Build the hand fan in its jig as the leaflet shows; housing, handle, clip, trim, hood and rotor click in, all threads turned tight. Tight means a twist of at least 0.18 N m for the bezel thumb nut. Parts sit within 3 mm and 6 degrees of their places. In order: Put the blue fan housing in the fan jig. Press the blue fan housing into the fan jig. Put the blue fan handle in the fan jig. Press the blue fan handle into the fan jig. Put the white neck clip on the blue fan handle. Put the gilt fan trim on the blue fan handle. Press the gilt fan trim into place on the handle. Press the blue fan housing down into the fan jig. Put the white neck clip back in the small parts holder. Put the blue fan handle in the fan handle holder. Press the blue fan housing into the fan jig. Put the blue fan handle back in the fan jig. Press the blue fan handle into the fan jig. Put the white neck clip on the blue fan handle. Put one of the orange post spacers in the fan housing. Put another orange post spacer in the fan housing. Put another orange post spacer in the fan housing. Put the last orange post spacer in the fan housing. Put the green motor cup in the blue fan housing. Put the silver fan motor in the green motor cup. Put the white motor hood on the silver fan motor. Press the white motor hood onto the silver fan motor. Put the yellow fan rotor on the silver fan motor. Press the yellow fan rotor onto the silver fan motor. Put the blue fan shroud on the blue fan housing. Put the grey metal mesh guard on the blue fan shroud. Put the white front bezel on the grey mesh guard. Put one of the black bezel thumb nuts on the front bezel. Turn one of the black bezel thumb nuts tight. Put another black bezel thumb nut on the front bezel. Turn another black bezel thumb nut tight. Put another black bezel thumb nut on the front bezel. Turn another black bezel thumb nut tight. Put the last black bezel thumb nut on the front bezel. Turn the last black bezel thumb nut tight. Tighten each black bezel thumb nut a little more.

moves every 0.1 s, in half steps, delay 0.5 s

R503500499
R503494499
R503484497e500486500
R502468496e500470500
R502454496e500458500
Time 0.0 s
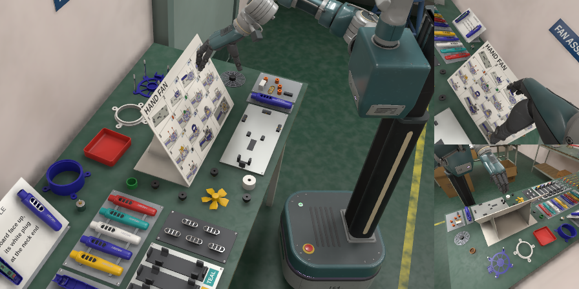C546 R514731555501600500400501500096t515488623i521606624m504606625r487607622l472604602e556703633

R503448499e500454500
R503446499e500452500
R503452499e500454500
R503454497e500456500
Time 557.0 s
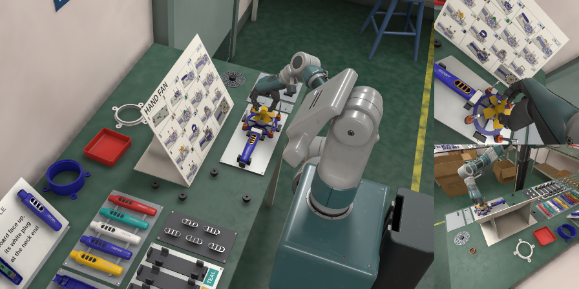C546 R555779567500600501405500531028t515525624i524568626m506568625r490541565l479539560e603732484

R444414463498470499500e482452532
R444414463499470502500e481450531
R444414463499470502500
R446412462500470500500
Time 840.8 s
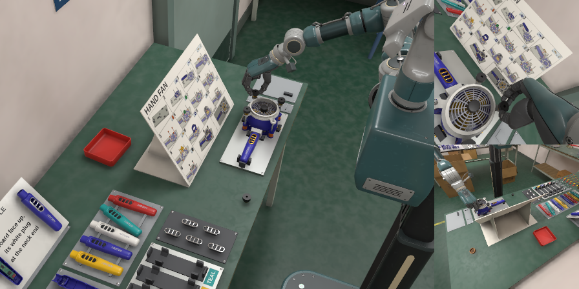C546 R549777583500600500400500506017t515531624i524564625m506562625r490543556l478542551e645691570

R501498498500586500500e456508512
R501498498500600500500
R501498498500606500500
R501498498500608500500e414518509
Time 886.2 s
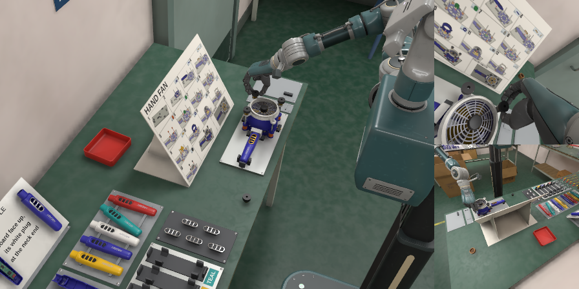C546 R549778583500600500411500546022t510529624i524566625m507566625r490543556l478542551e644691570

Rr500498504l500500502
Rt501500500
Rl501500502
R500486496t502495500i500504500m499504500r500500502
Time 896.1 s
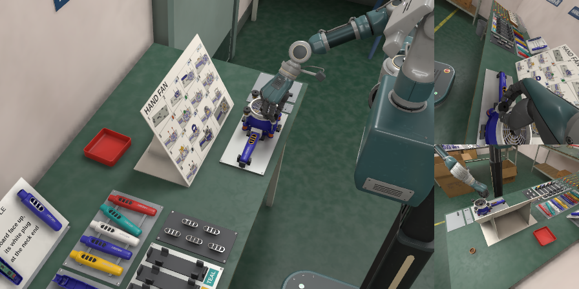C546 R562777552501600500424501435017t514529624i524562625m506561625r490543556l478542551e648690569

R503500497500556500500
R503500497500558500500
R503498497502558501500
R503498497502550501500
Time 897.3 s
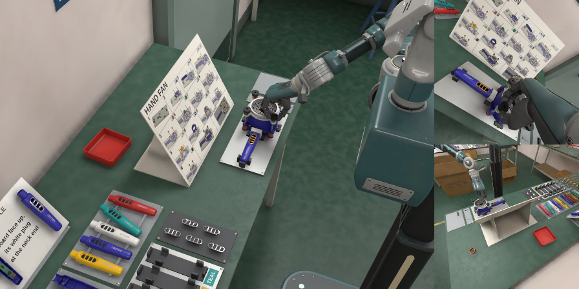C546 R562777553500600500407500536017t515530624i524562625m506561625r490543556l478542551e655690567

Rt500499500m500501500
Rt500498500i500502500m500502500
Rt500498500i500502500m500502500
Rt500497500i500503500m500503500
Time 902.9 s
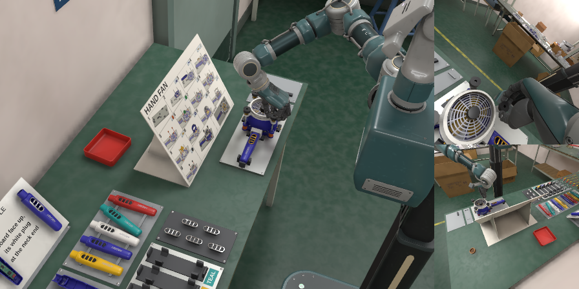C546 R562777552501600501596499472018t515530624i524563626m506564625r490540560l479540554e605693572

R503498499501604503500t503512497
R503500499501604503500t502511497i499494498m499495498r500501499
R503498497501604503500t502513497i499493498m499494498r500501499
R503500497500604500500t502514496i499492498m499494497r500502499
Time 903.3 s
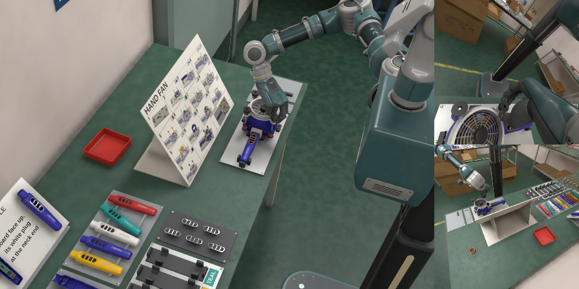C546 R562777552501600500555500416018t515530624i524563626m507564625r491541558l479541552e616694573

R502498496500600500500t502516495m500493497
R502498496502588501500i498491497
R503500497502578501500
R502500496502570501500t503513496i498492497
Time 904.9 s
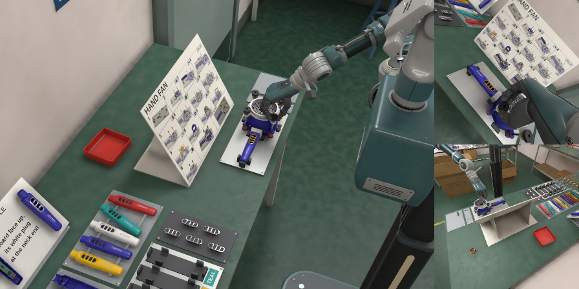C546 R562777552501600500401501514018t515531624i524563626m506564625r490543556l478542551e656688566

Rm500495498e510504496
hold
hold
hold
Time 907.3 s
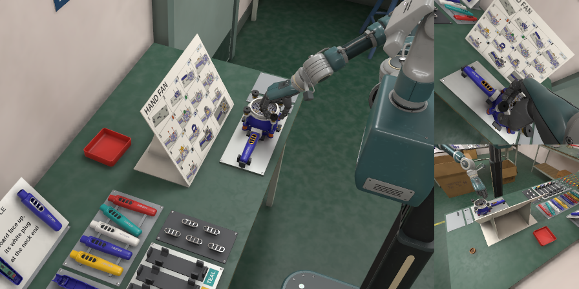C546 R562776552502600500401501515029t515525625i524569625m507568626r490541564l478540557e656688566

R500498496497434501500
R500498496497426501500
R498498495499414502500
R498498495500404500500
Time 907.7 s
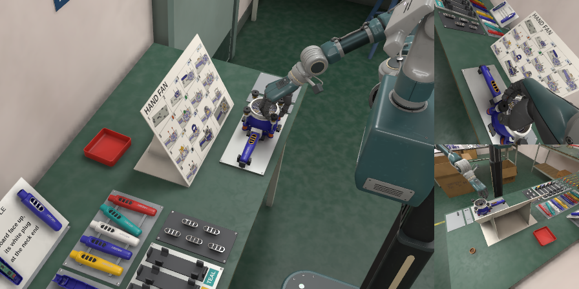C546 R562776553502600501403502477029t515525625i524569625m507568626r490540566l478540559e655688567

R499498497500398500500e417514522
R499498497500396500500
R501498498500394500500
R502500496501394498500
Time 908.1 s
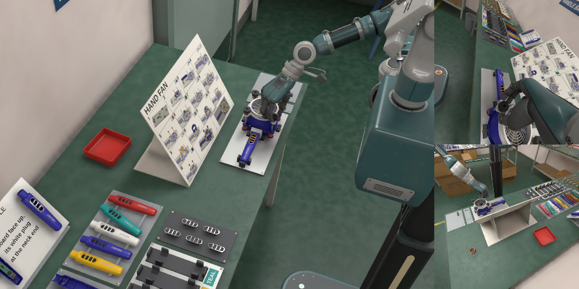C546 R562776553501600500422501437029t515525625i524569625m507568626r490540566l479539559e650690569

R501500498501396498500e412508502
R502500496501396498500
R502500496501394498500
R503500497503394499500
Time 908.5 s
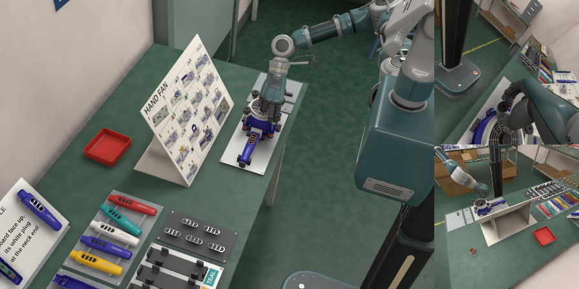C546 R561776553500600500482500402029t515525625i524569625m507568626r490540566l479539559e635693573

R503500499503400499500e447498493
R501500498501408498500
R501500498501426498500
R502504496500446500500
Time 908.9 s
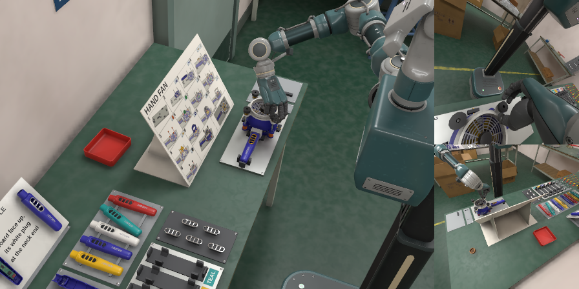C546 R562776552500600500554499416029t515525625i524569625m507568626r490540566l479539559e617695573

R502504496500470500500
R502502496500488500500
hold
hold
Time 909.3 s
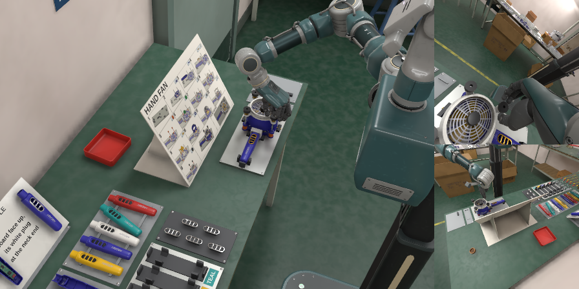C546 R562776552501600500596499471029t515525625i524569625m507568626r490540566l479539559e606695572

Rt500505500i500498501m500496500
Rt500507500i500497501m500494500
Ri500496500
Rt500501500i500493500m500494500
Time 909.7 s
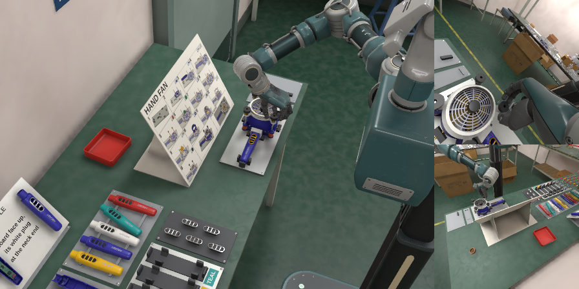C546 R562777552501600500600499498029t515525625i524569625m507568626r490540566l479539559e604695572

Rm500499499
Rt501505499i499499500m499498499
Rt501511497i499498498m499496498r500500499l500500499
Rt502516496i499496498m499494498r500500497l500500497
R501500498500504500500t501513496l501500497
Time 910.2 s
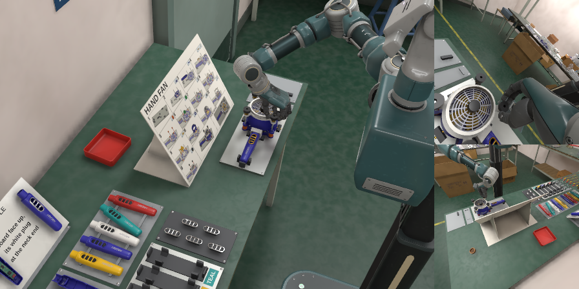C546 R562777552501600500600499497021t515529625i524566626m507564626r490540566l479539559e604695572

R503498499502516501500r500500497
R503498499502532501500i499494498m500494498r500500497l501501498
R503498499500556500500t502512497l500500498
R501498498500578500500r500500497l500500498e528500505
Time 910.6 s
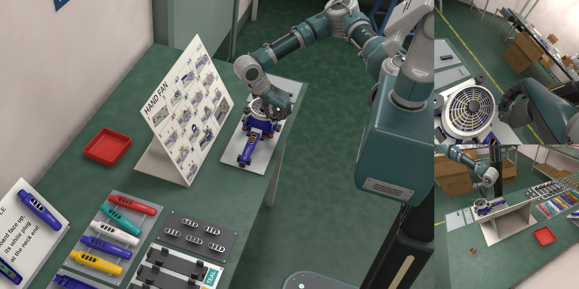C546 R562777552501600500600499497019t515530625i524564626m506563625r490540566l479539559e604695572

R501500498502594501500t502513497r500500497l500500498
R501498498502602501500t503515496m500494498l500501498
R503498499499604502500t503516495i499493498m500493497r500501498l500501498e562496507
R503498499499604502500
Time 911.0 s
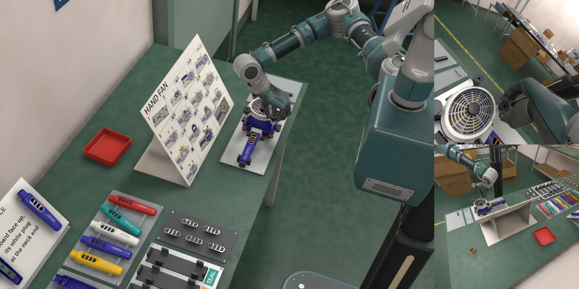C546 R562777552501600501599499486018t514531624i524564625m506563625r490540562l479539556e605695572

R503498497501604503500r500501499l500501499
R503498497502604501500r499501499l500501499
R503498497502604501500
R503498497501604503500
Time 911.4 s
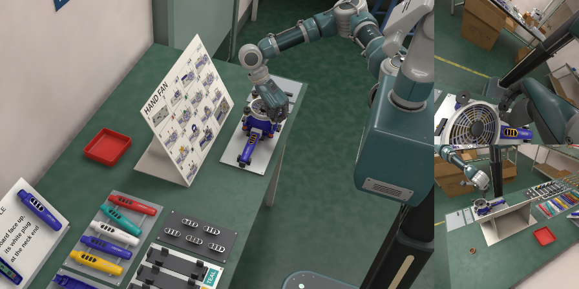C546 R562777552501600501572500430018t514531625i524564625m506562625r490540559l479540553e613696573

R503498497501604503500r500501499
R503498497501602503500
R502498496501592503500
R502500496502582501500
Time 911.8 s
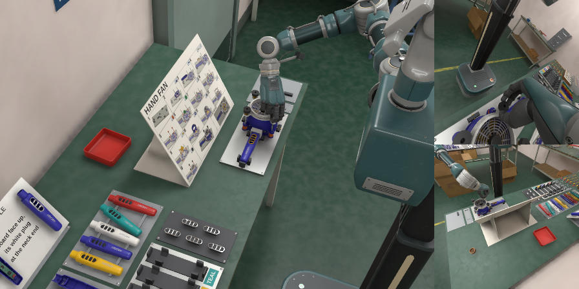C546 R562777553501600501506501400017t514531624i524564625m506562625r490541557l478541552e628694573

R502500496502572501500
R502498496502562501500
R502498496500554500500e523496492
R502498496500552500500
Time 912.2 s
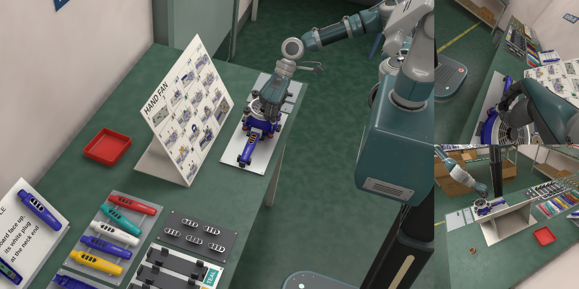C546 R562777553501600500437501423017t514531624i524564625m506563625r490542556l478541551e646691570

R502498494502552501500
R502500494502554501500
R502500496500556500500
R500498496500554500500
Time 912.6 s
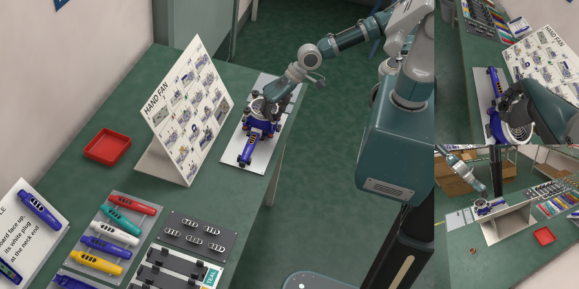C546 R562777553501600501406502465017t515531624i524564625m506563625r490542556l478541551e654688567

R500498496502548501500
R499498497501538503500
hold
R499498497500508500500
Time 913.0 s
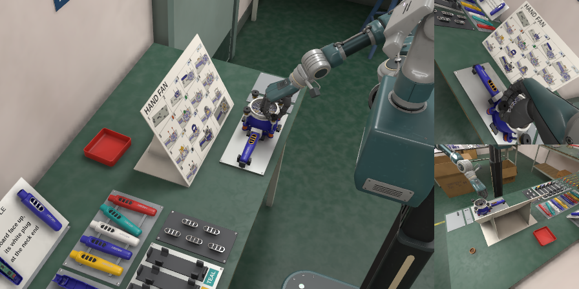C546 R562777553501600501400501501017t514531624i524564625m506563625r490542556l478541551e656688566

hold
hold
Rt501511497i499495498m500495498r500501500
Rt500503500i500498500m500499500
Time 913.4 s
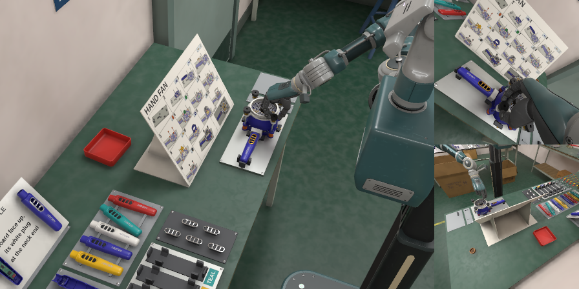C546 R562777553501600500406501534017t514531624i524564625m506563625r490542556l478541551e654689567

Rt500499500i500501500m500501500r500499500
Rt500499500i500502500m500502500r500499500
Rt500499500i500503500m500502500
Rt500499500i500503500m500503500
Rt501497499i500503500m500504500
Rt501497499i500501500m500503500
Rr500500501l500500501
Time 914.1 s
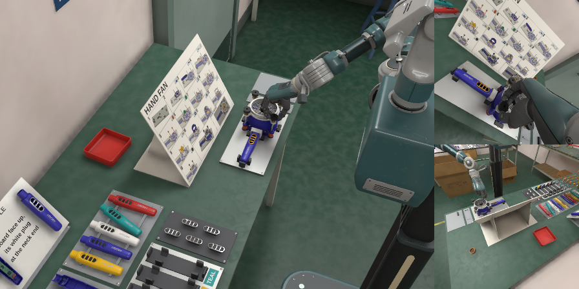C546 R562777553501600500407501537020t514529625i524564625m506563626r490542556l478541551e654689567

Rt500499500r500499504l500500503
R502498496500496500500l500499503
R502496496500484500500r500499507l501498505
R503496499500470500500l500499503
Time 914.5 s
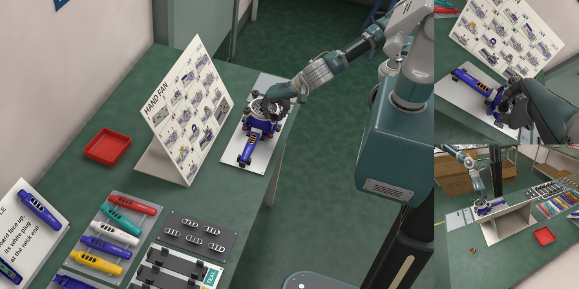C546 R562777552501600500407501537025t514527625i524568625m506567625r490542556l478541551e654689567

R503496499500456500500r500500504l500500503
R503498499501450498500i499500500r500500502l500500502
R501498498500446500500
R498500499500446500500r500500501
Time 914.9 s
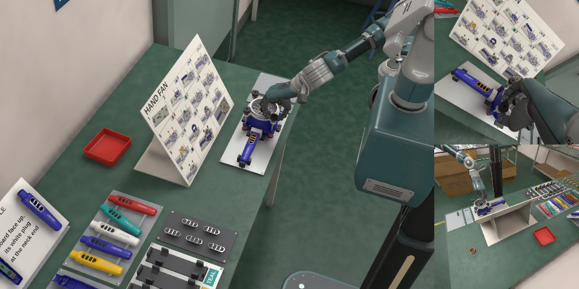C546 R562777552501600500407501536028t515525624i524568625m506568625r490541560l478541554e654689567

R498500499500448500500l501500501
R499500497500448500500
R500498496498448499500
R500498496498440499500l500499501
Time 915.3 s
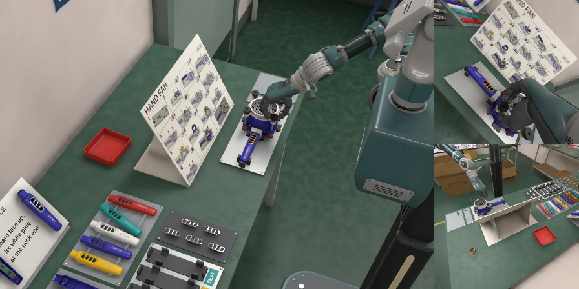C546 R563776552501600500400501509028t515525624i524568625m506568625r490540565l478540558e656688566

R500498494500430500500
R498498495499420502500
R500498496497410501500
R500498496498400499500
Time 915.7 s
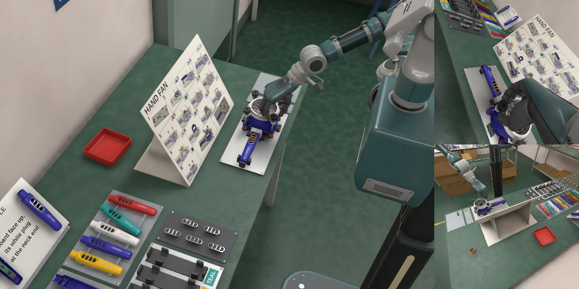C546 R562776553501600501404502472028t515525624i523568625m506568625r490540566l479540559e655687567

R499498497500396500500
R499500497500394500500
R502500496501394498500e416524508
R502500496501394498500
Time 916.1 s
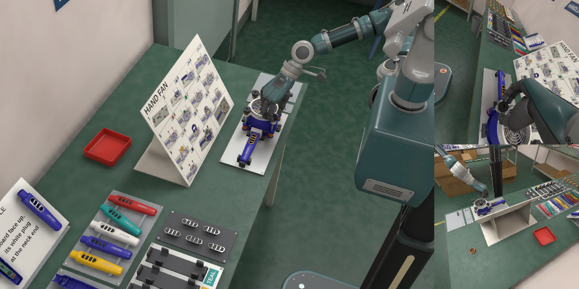C546 R562776553501600501427502431028t515525624i523568625m506568625r490540566l479539560e649690569

R501498498501394498500
R501500498501396498500e425512497
R501500498503396499500
R503500499503396499500
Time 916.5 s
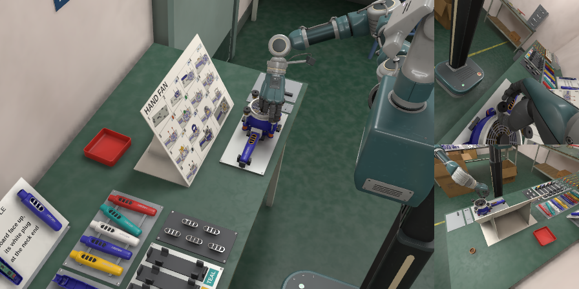C546 R562776553500600500491500400028t515525624i523568625m506568625r490540566l479539560e634697572

R503500497503402499500
R502500496500414500500
R502502496500436500500
R501504498500458500500e486496498
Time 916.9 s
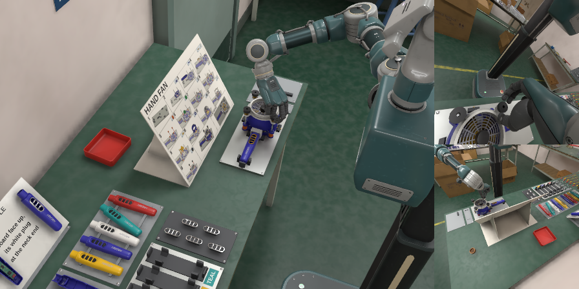C546 R562776552501600499561499421028t515525624i523568625m506568625r490540566l479539560e618701573

R501504498502480501500
R501500498502494501500
hold
hold
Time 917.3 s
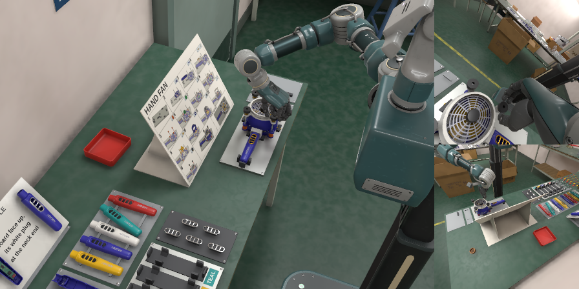C546 R562776552501600500598499478028t515525624i523568625m506568625r490540566l479539560e609702572

Rt500503500i500497500m500496500
Rt500505500i500496500m500495500
Ri500496500m500495500
Rt500504500i500496500m500494500
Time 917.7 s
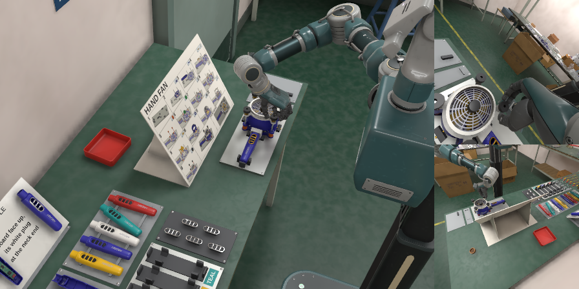C546 R562777552501600500600499498028t515525624i523568625m506568625r490540566l479539560e607701572

Rt501500500i501500500m500499500
Rt501505498i500498499m500497498r500500499l500500499
R499500497t501511497i499496499m500495497r500500497l501500497
Ri499496499
R501498498500502500500t500507498m500496498r500500497l501501497
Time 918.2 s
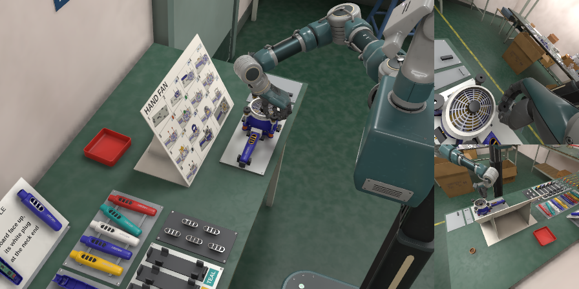C546 R562777552501600500600499497021t515528624i523564625m506564626r490540566l479539560e607701572

R501498498500516500500t500508498m499495498r500500497l501500497
R501500498500534500500r500500497l500500498
R501500498502558501500i499496499r500500497l500500498
R501498498502578501500t502509498r500500497l500500498
R501498498500592500500i499495499l500501498
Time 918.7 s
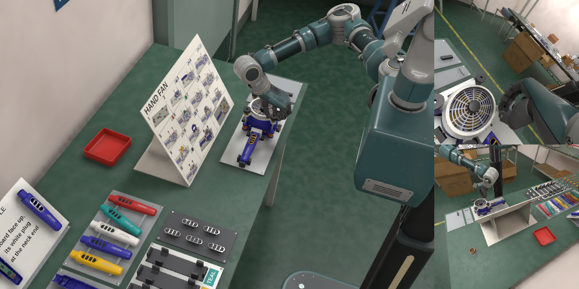C546 R562777552501600500600499497019t515530624i524564625m507563625r490540563l479539557e607701572

R501500498499600502500r500501498l500501498e547490507
R501500498501604503500m500495498
R503498499502604501500t501510497i499495498r499501499l500501499
R503498499500604500500t501511497i499494498m500494498r499501499
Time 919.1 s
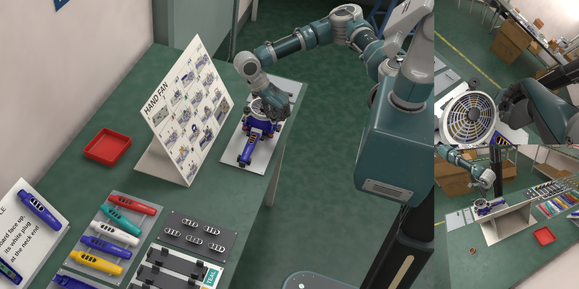C546 R562777552501600501595499467018t514530624i524564625m506563625r490540560l479539554e608702572

R501500498501604503500t501512497l500501499
R501498498501604503500t502512497i499494498r500501499l500501499
R501498498501604503500r500501499
R501500498502604501500r500502499
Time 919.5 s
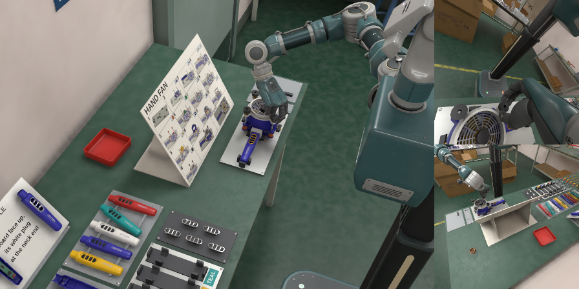C546 R562777553501600501550500413018t515530624i524564625m506563625r491541558l479540552e618700573

R502498496502600501500
R502498496501590503500
R503500499501582503500
R503500499500572500500
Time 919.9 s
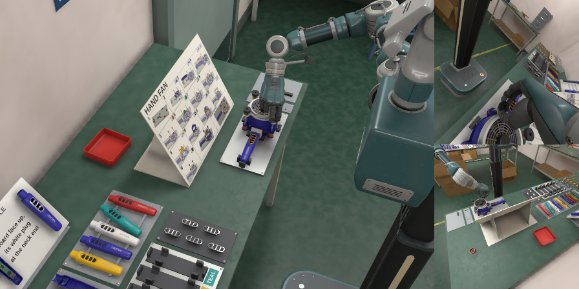C546 R562777553501600501477501403018t514531624i524564625m506563625r490542556l478542551e634697572

R501500498500562500500
R501500498502554501500
R501498498502552501500
R502500496500550500500
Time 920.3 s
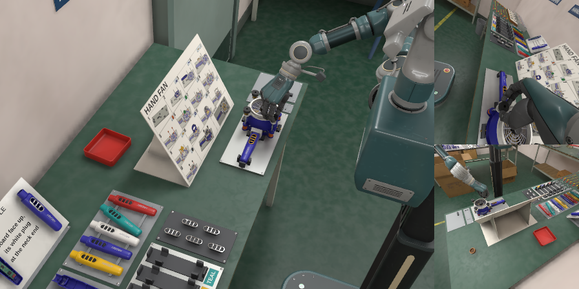C546 R562777553501600501421501439018t514531624i524564625m506563625r490543556l478542551e649690569

R502500496500552500500
R501500498502554501500
R501500498502554501500
R501498498502548501500
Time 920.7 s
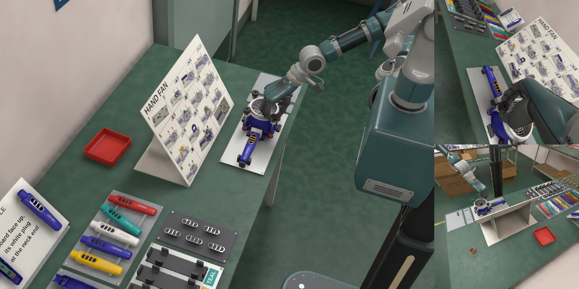C546 R562777553501600501403501477018t515531624i524564625m506563625r490543556l478542551e654687567

R501498498500540500500
R501498498500524500500
hold
R501498498502502501500
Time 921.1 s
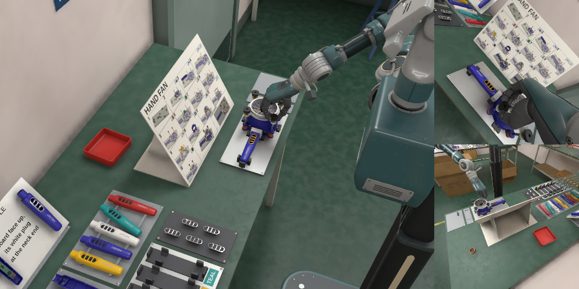C546 R562777552501600500401501514018t515531624i524564625m506563625r490543556l478542551e655687567

hold
hold
Rt500509497i499494498m500495498
Rt500503499i500498499m500498499
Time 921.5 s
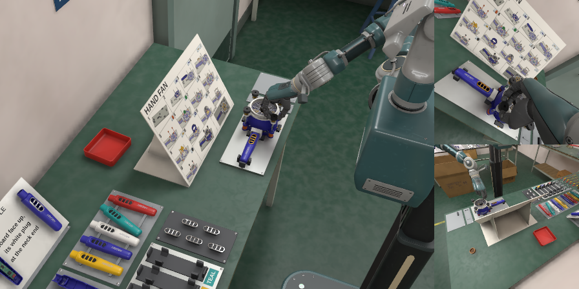C546 R562777552501600500407501536018t515531624i524564625m506563625r490543556l478542551e653688568

Rt500499500i500501500m500501500
Rt500499500
Rt500499500i500502500m500502500
Rt500498500i500503500m500502500
Rt500498500m500502500
Rm500502500
R501500498500498500500t500498500i500499500m500502500r500498504l500498504
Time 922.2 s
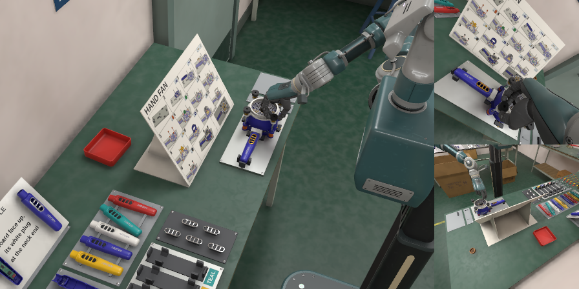C546 R562777553501600501407501537021t515529624i524565625m506564625r490543556l478542551e653688568

R501498498500486500500i499500500r500499503l500499503
R501496498498472499500r500498507l501498506
R502496496498460499500r500500504l501500503
R501498498500452500500r500500504l500500503
R501498498500448500500r500500502l500500502
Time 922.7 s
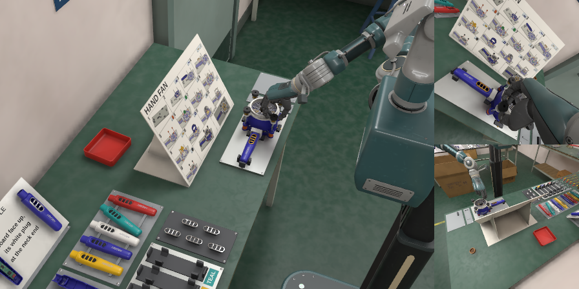C546 R562777553501600501407501537025t515527624i524568625m506567625r490543556l478542551e653688568

R501498498500448500500r500500502
R501498498500450500500
R499500497500452500500r500499501l501500501
R499500497500452500500r500499501
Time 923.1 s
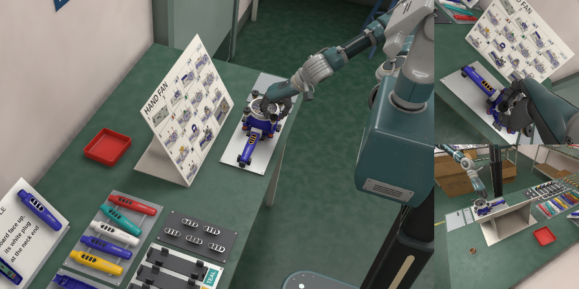C546 R562777552501600500401501516027t515526624i523568625m506568625r490541563l479540556e655687567

R500500496500446500500
R500498496500434500500r500500501
R500498496497426501500l500499501
R498498495497416501500
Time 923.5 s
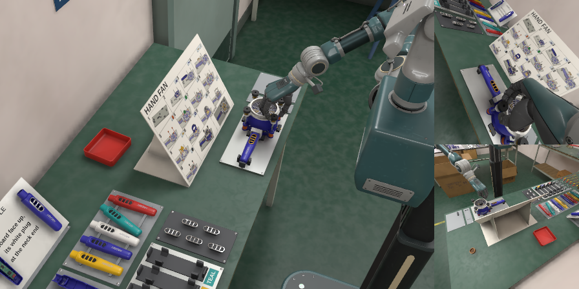C546 R562776553501600501402502480027t515526624i523568625m506568625r490541565l478540558e655686567

R500498496500404500500
R500498496500396500500
R499498497500394500500
R499500497501396498500
